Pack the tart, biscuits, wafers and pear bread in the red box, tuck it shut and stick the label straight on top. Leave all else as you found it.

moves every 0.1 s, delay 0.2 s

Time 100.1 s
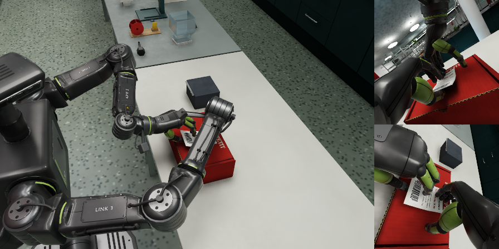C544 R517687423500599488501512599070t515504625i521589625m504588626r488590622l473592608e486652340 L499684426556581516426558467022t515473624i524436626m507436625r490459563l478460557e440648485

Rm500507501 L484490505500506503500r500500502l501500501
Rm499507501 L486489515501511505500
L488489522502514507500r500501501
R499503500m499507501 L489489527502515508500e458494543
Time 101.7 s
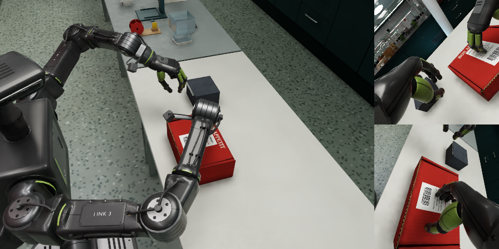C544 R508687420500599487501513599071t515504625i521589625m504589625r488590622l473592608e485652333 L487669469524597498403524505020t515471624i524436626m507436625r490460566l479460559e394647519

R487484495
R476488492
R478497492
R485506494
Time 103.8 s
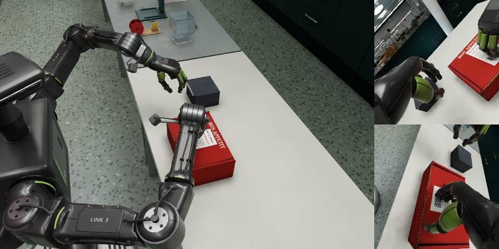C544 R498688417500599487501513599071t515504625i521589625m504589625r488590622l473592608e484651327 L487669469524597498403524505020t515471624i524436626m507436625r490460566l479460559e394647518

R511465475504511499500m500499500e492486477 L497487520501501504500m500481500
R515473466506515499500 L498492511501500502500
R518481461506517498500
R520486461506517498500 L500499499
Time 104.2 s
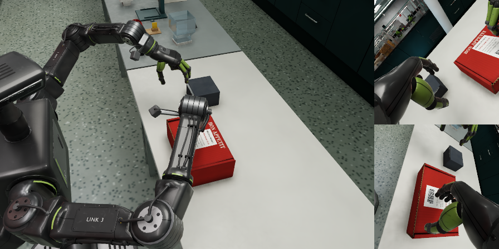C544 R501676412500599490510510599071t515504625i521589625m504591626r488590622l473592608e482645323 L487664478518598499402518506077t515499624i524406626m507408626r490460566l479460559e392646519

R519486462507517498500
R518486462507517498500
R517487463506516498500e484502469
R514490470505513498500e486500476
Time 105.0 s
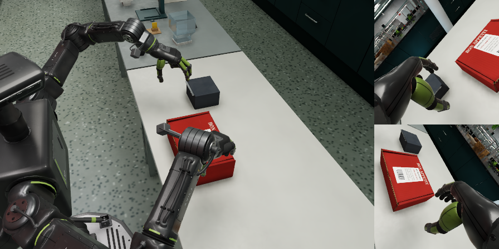C544 R516665383504600507553492584071t515504625i521589625m504590626r488590622l473592608e471647296 L487664479517598499402517505083t515502624i524405626m507405625r490460566l479460559e392646519

hold
hold
hold
hold
L499498500
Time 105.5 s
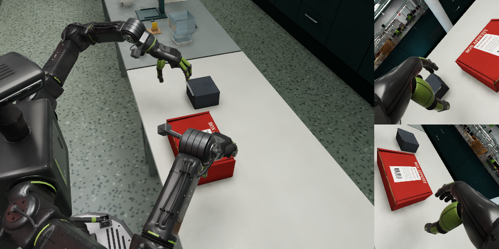C544 R517664382504600507554492584071t515504625i521589625m504590626r488590622l473592608e471647296 L487664479517598499402517505083t515502624i524405626m507405625r490460566l479460559e392646519

hold
hold
L499499500
hold
hold
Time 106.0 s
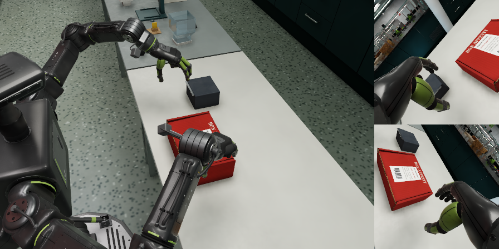C544 R517664382504600507554492584071t515504625i521589625m504590626r488590622l473592608e471647296 L487664479517598499402517505083t515502624i524405626m507405625r490460566l479460559e392646519

hold
hold
hold
hold
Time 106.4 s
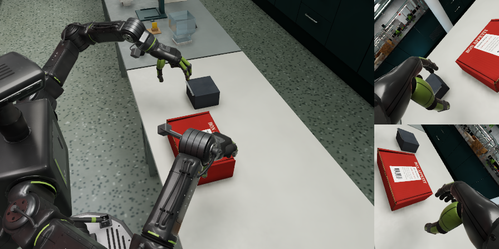C544 R517664382504600507554492584071t515504625i521589625m504590626r488590622l473592608e471647296 L487664479517598499402517505083t515502624i524405626m507405625r490460566l479460559e392646519

hold
hold
hold
hold
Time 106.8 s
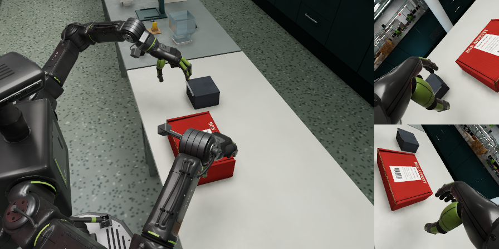C544 R517664382504600507554492584071t515504625i521589625m504590626r488590622l473592608e471647296 L487664479517598499402517505083t515502624i524405626m507405625r490460566l479460559e392646519

done
